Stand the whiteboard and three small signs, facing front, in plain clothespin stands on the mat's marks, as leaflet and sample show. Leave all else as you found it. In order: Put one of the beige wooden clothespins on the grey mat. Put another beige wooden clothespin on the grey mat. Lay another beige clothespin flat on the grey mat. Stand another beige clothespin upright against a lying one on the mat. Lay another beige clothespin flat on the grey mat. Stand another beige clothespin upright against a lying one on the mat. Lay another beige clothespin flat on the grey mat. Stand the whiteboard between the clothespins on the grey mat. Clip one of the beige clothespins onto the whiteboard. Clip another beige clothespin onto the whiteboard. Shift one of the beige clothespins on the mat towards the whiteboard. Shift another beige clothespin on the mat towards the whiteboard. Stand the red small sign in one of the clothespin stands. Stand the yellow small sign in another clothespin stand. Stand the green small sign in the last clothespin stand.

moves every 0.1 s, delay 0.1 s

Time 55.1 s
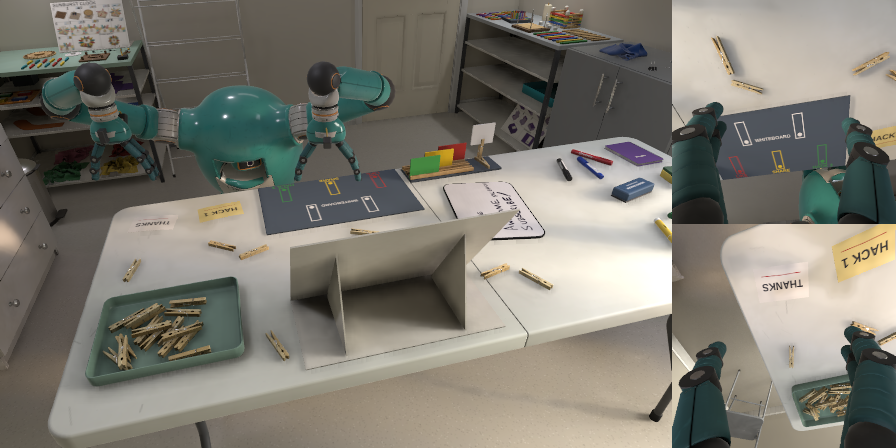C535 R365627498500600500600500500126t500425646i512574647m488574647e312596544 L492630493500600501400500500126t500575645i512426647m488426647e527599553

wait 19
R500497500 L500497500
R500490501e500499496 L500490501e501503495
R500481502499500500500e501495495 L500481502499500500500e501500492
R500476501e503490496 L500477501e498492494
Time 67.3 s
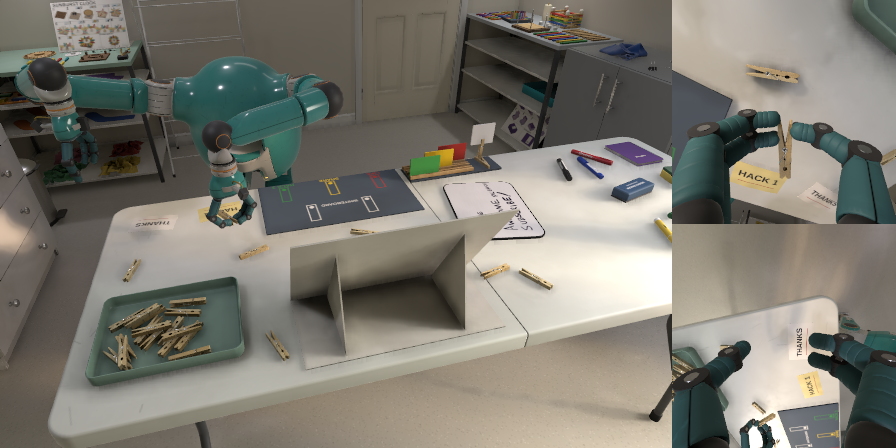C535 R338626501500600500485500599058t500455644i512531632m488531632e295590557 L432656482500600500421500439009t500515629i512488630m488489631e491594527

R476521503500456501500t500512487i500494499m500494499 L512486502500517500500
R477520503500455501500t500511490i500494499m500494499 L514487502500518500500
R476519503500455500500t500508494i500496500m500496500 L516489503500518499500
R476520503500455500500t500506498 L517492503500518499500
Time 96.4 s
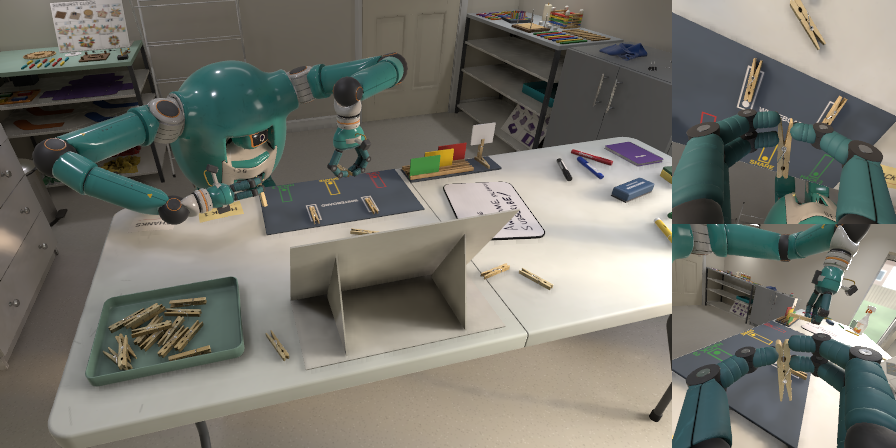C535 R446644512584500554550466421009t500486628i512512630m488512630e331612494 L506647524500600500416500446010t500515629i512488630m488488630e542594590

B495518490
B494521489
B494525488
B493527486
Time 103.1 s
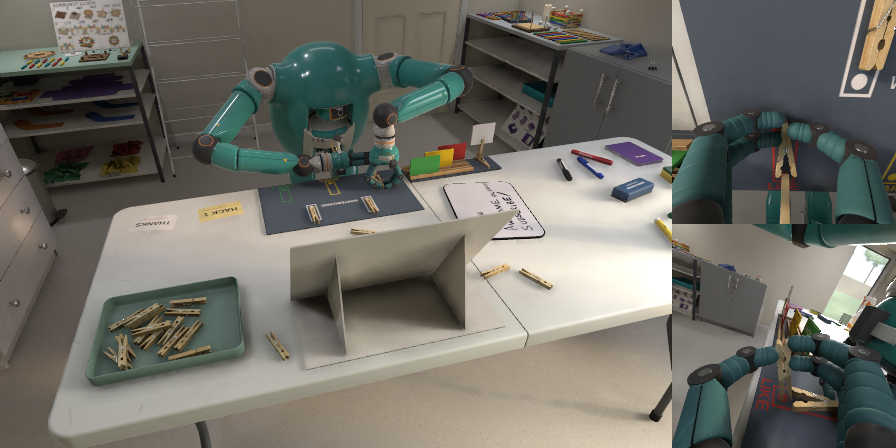C535 R528660577598501522520462410008t500486629i512512630m488512630e397644566 L533675553500600500402500480003t500512629i512492630m488491630e593607597

L499501501500502500500
L497501503500504500500
L497501506
L498500509
L498500509
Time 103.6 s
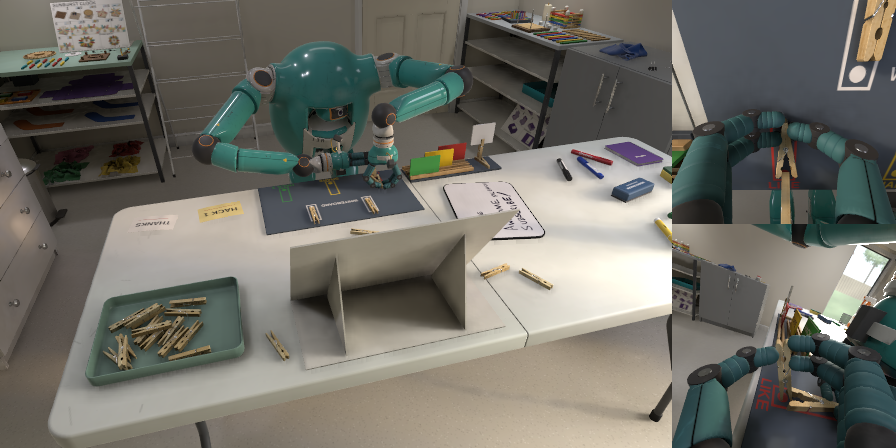C535 R528660577598501522520462410008t500486629i512512630m488512630e397644566 L532675555500600500401500483003t500512629i512492630m488491630e593607597

L498500507
hold
Lt500491494i500506496m500508494
Lt500497498i500502499m500503498
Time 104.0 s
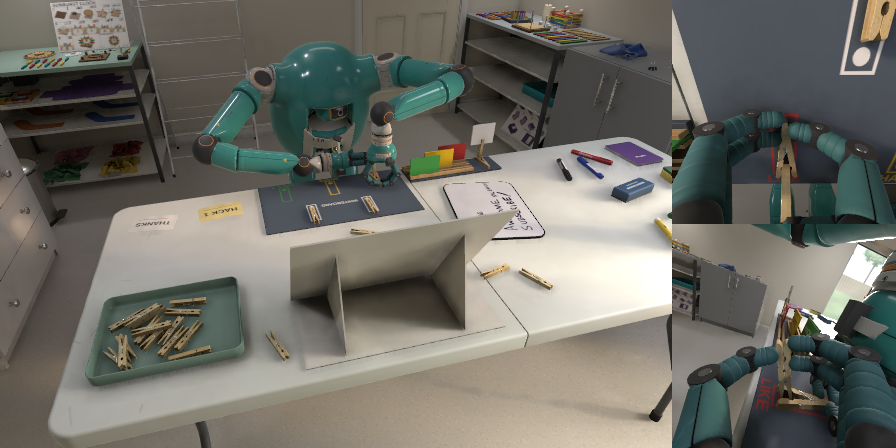C535 R528660577598501522520462410008t500486629i512512630m488512630e397644566 L531675558500600500401500483003t500512629i512492630m488491630e594607597

Lt500501500i500499500m500499500
Lt500502500i500498500m500498500
Lt500503500i500497500m500497500
Lt500504500i500496500m500496500
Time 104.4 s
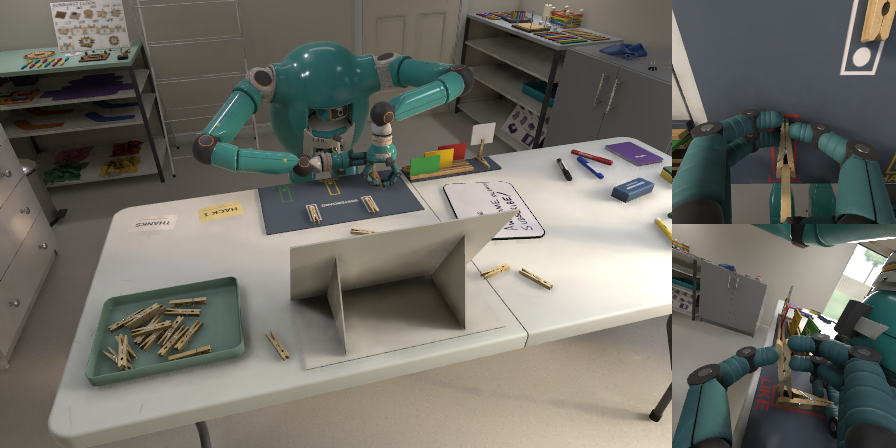C535 R528660577598501522520462410008t500486629i512512630m488512630e397644566 L531675558500600500401500483007t500514630i512490630m488489631e594607597

Lt500506500i500492500m500493500
Lt500504500
hold
Lm500499500
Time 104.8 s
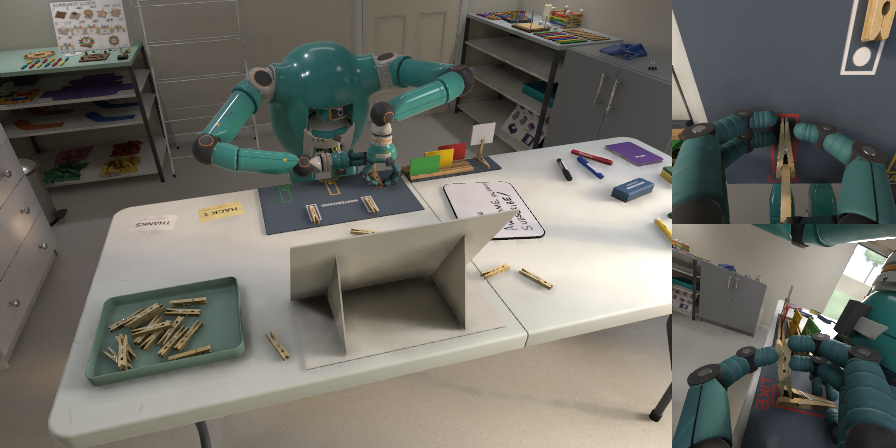C535 R528660577598501522520462410008t500486629i512512630m488512630e397644566 L531675558500600500401500483019t500519629i512484630m488483630e594607597

Lt500501500i500498500m500498500
L500495500t500501500
L500488499
R500500499502500500500 L501482495
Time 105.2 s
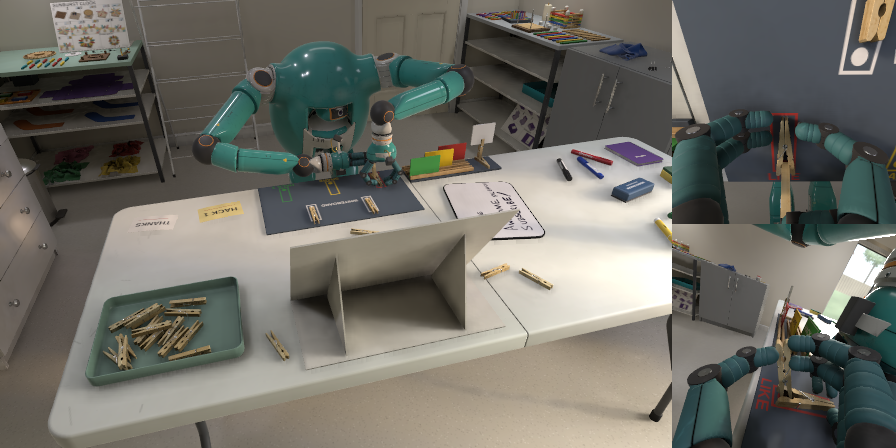C535 R528660577598501522520462410008t500486629i512512630m488512630e397644566 L531673557500600500401500483023t500520629i512481630m488481631e594605597

R500500497505500501500 L503479490
R501499495509500502500 L503478487
R502499493513500503500 L503480487
R502500492516500504500 L502484491
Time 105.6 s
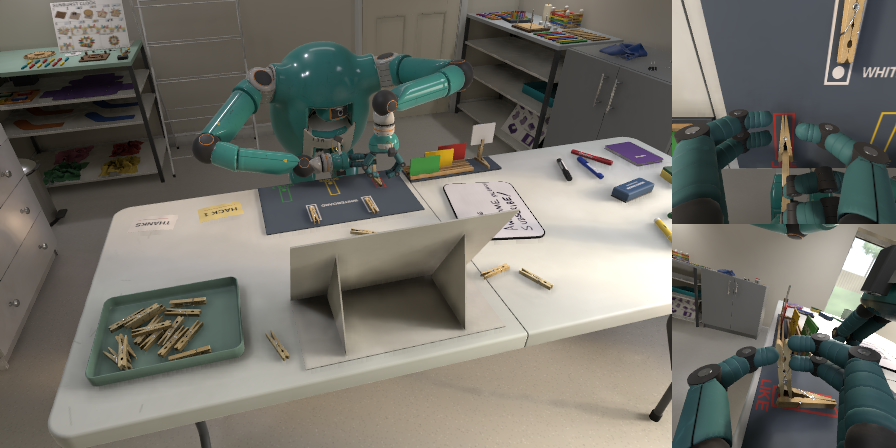C535 R528659575598500522521474406008t500487629i512512630m488512630e398642565 L532664552500600500401500483023t500520629i512481630m488480631e592602597

R502500491516500504500 L502489496
R501501493513500503500 L501495499
R501502495510500502500
Ri500485493m500484491
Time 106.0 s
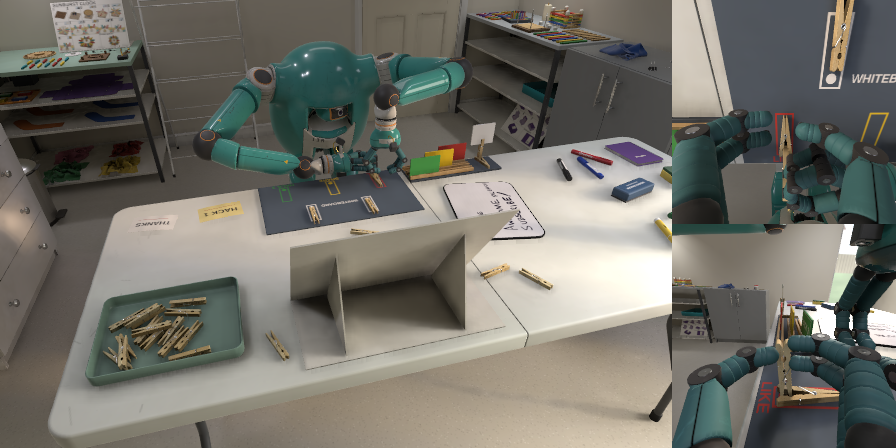C535 R529659572598500522522495403008t500487629i512512630m488512630e400639564 L533661551500600500401500483023t500520629i512481630m488480631e592601597

R500503499502500501500
hold
R500503500500500500500
hold
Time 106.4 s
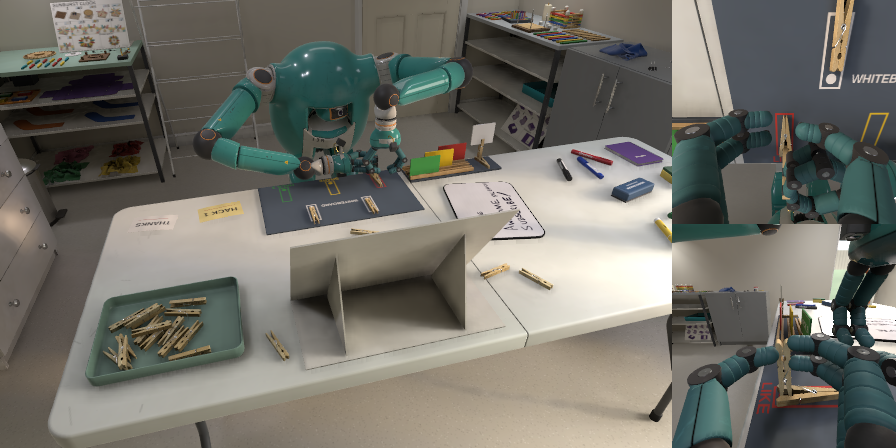C535 R529659572597500522522496403008t500486629i512511631m488511630e400638563 L533661551500600500401500483023t500520629i512481630m488480631e592601597

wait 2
R500502500
Rt500514491i500489494m500488493
Rt500505497i500496498m500496498
Rt500499500i500501500m500501500
Rt500498500i500502500m500502500
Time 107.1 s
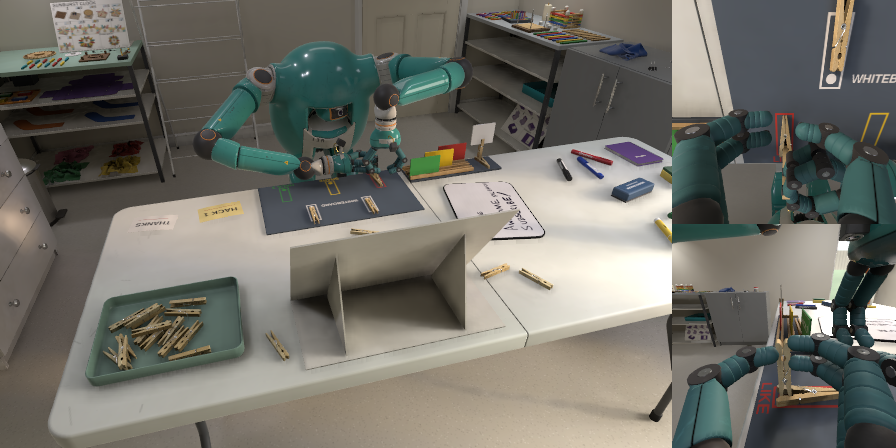C535 R529659572598500522522497403009t500486629i512512631m488512630e400638563 L533661551500600500401500483023t500520629i512481630m488480631e592601597

Rt500497500i500503500m500503500
Rt500496500i500504500m500504500
R500499501t500494500i500507500m500506500
Rt500496500i500505500
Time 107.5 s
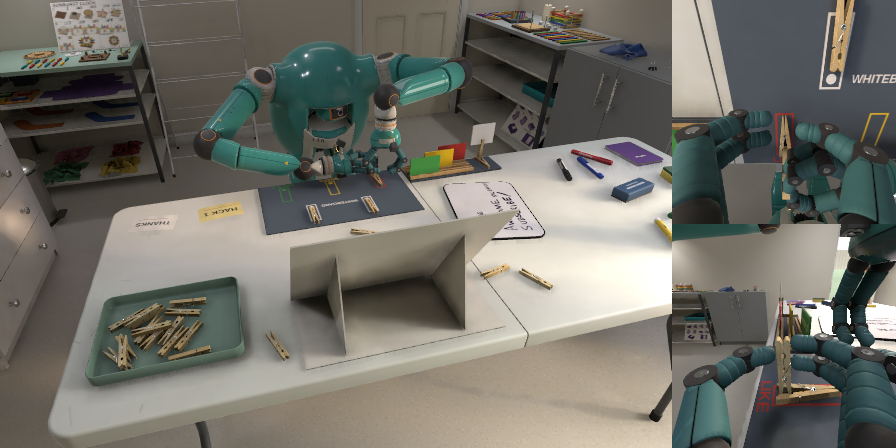C535 R529660572598501522522496403017t500482630i512516631m488516631e400638563 L533661551500600500401500483023t500520629i512481630m488480631e592601597

hold
hold
hold
hold
R491494498 L500490500500496500500t500501500i500499500
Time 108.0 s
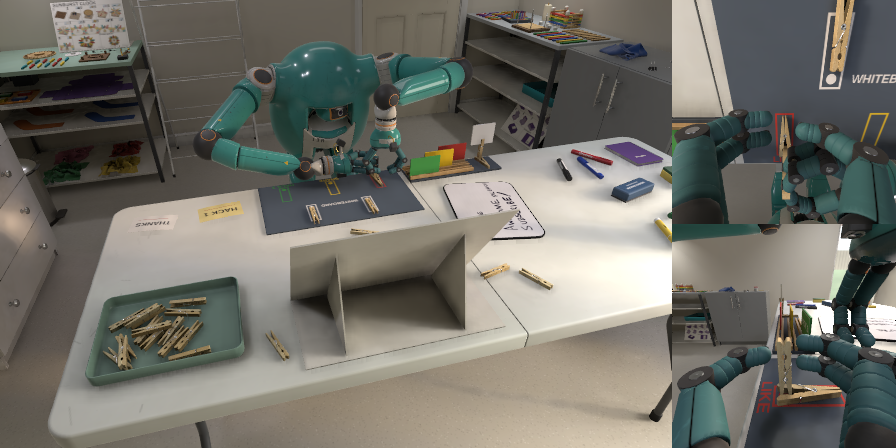C535 R529659572598500522522496403024t500479629i512520631m488520631e400638564 L533661551500600500401500483023t500520629i512481630m488480631e592601597

R483487496498500500500 L502479502500490500500
R482475496486499500500 L509471506500481500500
R487465498474499499500 L516469510500472500500e512480515
R493460499465498499500 L523472514500468500500e518480521
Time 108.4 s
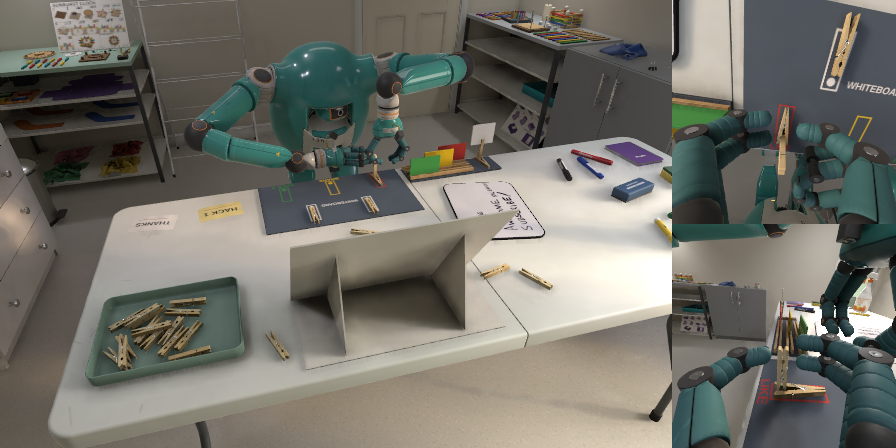C535 R522649570597504522523477405024t500479629i512520631m488520631e393627564 L537650554500600500410500457024t500521629i512480631m488480631e595594601

R496458500460497499500 L527477518500467500500
R492460498458495499500 L530482520500468501500
R484463494457494500500 L532484521501467501500
R474474491459493501500 L532485520501468500500
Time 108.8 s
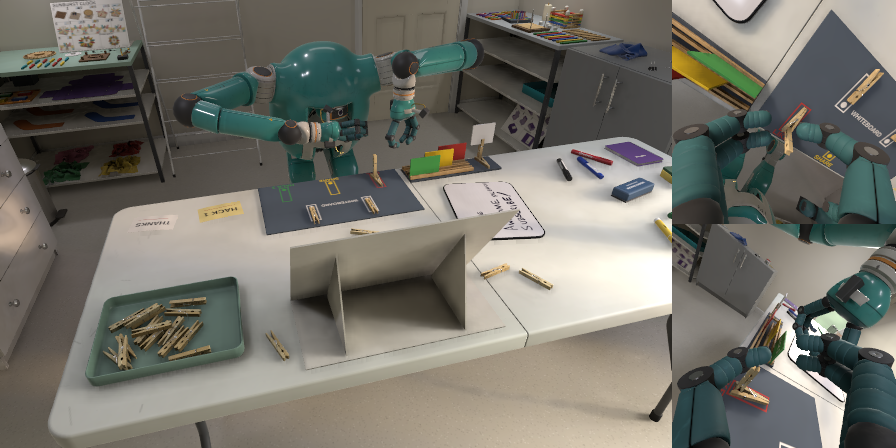C535 R519634570596515522527431433024t500479629i512520631m488520631e391612565 L548642561500600499436499423024t500521629i512480631m488480631e602590609

R466485488459491501500 L532486520501468500500
R462493486459489502500 L532489521500468500500
R461498485459488503500 L532492522500468500500e518495534
R461499486459486503500 L534494522501467500500e517496535
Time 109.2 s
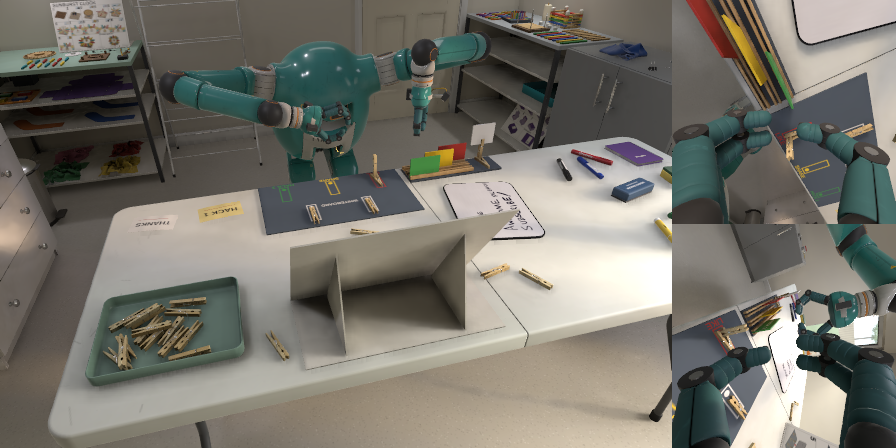C535 R502628563592533521534406499024t500479629i512520631m488520631e379596577 L563636571500600499486499401024t500521629i512480631m488480631e613587627

R461499486460484504500 L534496522501467500500
R461499485461482505500 L534499522501467500500
R462499485462481506500 L534500522500468500500
R462499486463479506500 L535500521500468500500
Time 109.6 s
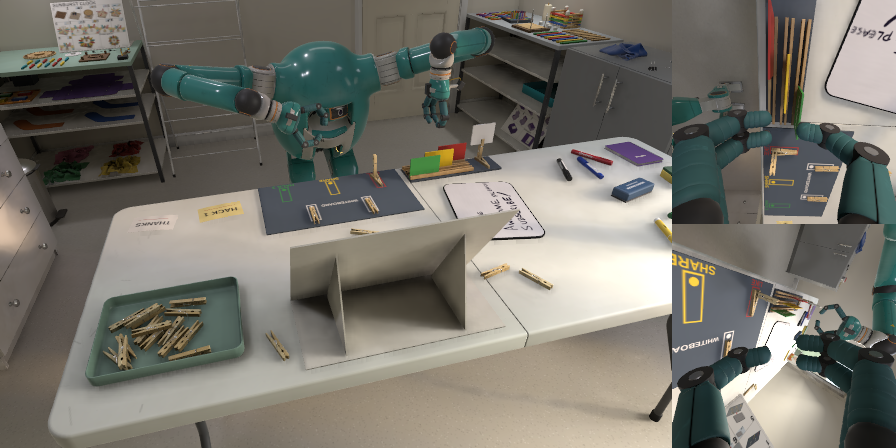C535 R485628557584551519531426560024t500479629i512520631m488520631e372594585 L578635581500600499535500406024t500521629i512480631m488480631e620588642

R461498486464476506500 L535500522501468500500
R462499486465475507500 L534500522501468500500
R463499486466474508500 L533500522500468500500
R462499486468471508500 L534500522500468500500
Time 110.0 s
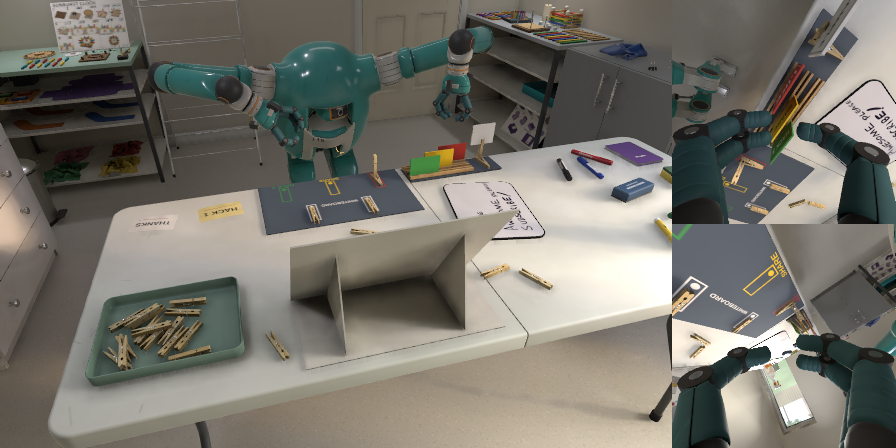C535 R469628551573566516511465593024t500479629i512520631m488520631e369594589 L591635590500600500571500430024t500521629i512480631m488480631e623590654

R462499486470469508500 L534500522501468500500
R462499486471468509500 L534500522501467500500
R462499486473467509500 L534500521500468500500
R463499486475466509500 L535500522500468500500e499509527
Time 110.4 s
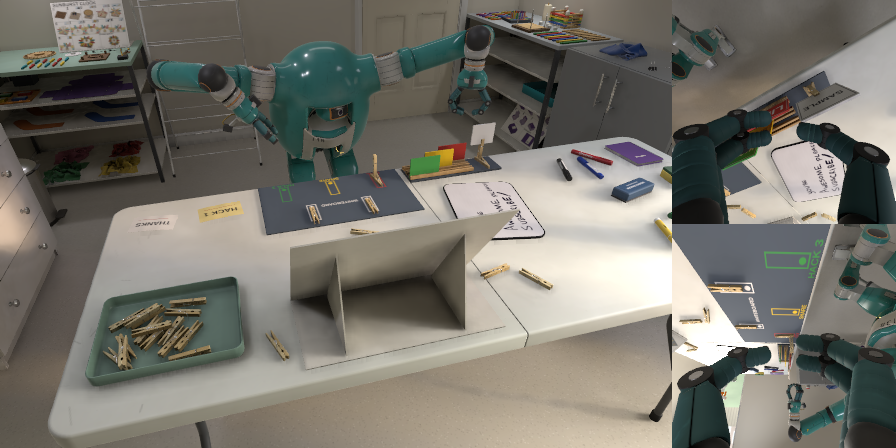C535 R450628544555582513461512591024t500479629i512520631m488520631e368593591 L608635601499600500597501477024t500521629i512480631m488480631e623593672

R462500486476464509500 L535500522500467500500
R463502486478463509500 L534500522500468500500
R463506487480462509500 L534501523501468499500
R464510487482461509500e499498503 L534500522500468499500
